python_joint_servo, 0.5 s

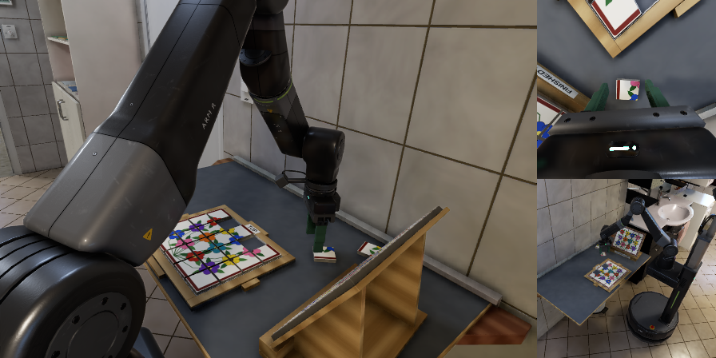R joints -26 55 79 1 47 57, 580 186 64, -1 0 -100, 52 85 0, 65. Torso joints 466. Base. Camera 74 -270 500, 57 72 -40, 79 -61 4
arm.servo_j([-0.460, 0.958, 1.376, 0.009, 0.814, 1.001])
arm.gripper.move(0.065)
torso.move(0.466)
base.move(0.000, 0.000, 0.000)

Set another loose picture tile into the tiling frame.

arm.servo_j([-0.419, 1.013, 1.313, -0.005, 0.815, 1.114])
